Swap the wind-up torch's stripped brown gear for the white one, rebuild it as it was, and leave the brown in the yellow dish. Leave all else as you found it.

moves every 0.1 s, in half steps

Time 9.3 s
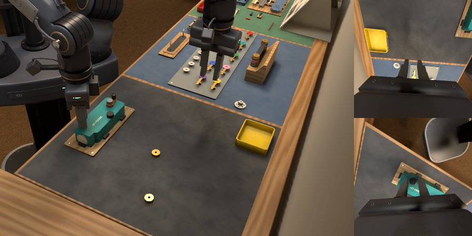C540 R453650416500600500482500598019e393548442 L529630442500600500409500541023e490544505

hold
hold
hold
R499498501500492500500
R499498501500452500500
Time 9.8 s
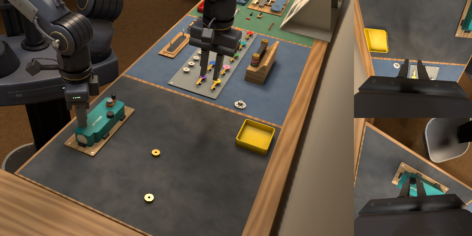C540 R453650416500600500480500598016e393548442 L529630442500600500409500541023e490544505

R499498501500408500500
R497498500500386500500
R497498500500382500500
R499498501500384500500e479514459
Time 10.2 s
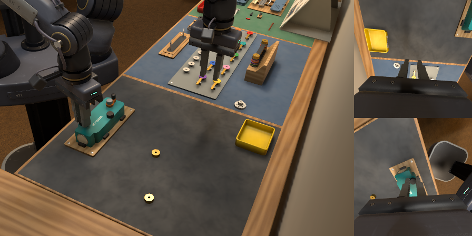C540 R453650415500600500419500558016e390550436 L529630442500600500409500541023e490544505

R499498501500384500500
R499498501500382500500
R496498501500384500500
R497498503501382499500
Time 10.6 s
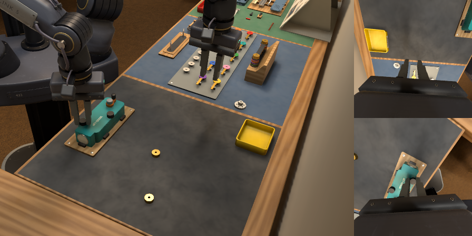C540 R453650416500600500401500487016e386553428 L529630442500600500409500541023e490544505

R499498501500386500500
R499498501500382500500
R499498501500384500500
R497498500500384500500e486526466
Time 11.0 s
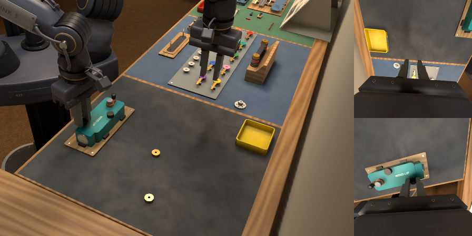C540 R453650416500600500454500411016e383557422 L529630442500600500409500541023e490544505

R499498501500384500500
R499498501500382500500
R499498501500384500500
R499500501500384500500
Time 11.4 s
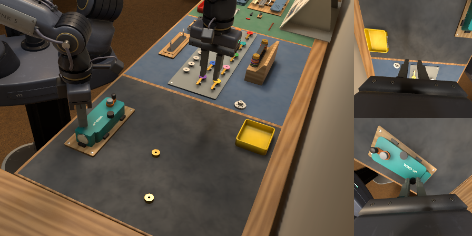C540 R453650415499600500537500407016e381562416 L529630442500600500409500541023e490544505

R497500503500384500500e489528472
R497498503500384500500
R499498501500382500500
R499498501500384500500
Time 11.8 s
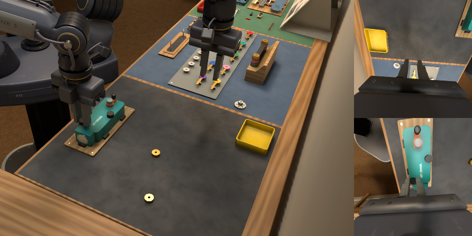C540 R453650415499600500594501467016e379567411 L529630442500600500409500541023e490544505

R499498501501386499500
R499500501501382499500e492534474
R499498501500382500500
R497498503500384500500
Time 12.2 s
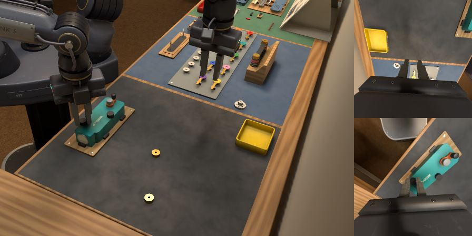C540 R453650415500600500592500539016e378573406 L529630442500600500409500541023e490544505

R497498503500390500500
R499498501500428500500e497522486
hold
hold
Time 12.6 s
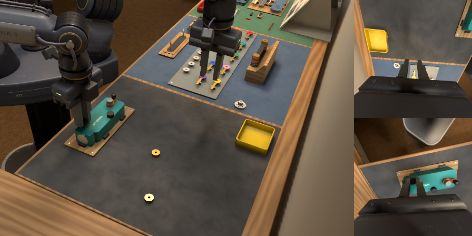C540 R453650415500600500551501586016e377577404 L529630442500600500409500541023e490544505

hold
R499498501500500500510
hold
hold
hold
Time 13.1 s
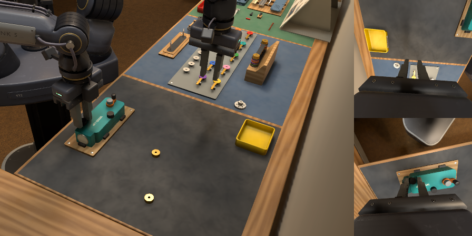C540 R453650415500600500551500586026e377577404 L529630442500600500409500541023e490544505

hold
hold
R496500501499508499500
R496500501499550499500
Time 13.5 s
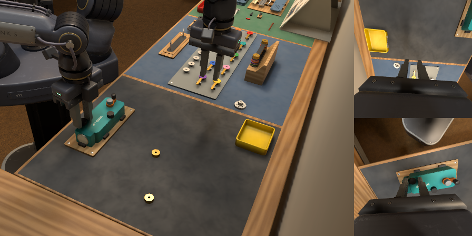C540 R453650416500600499557500582026e377577404 L529630442500600500409500541023e490544505

R497498500500596500500
R499498501500616500500
R499498501500622500500e505476517
R497498503501622499500
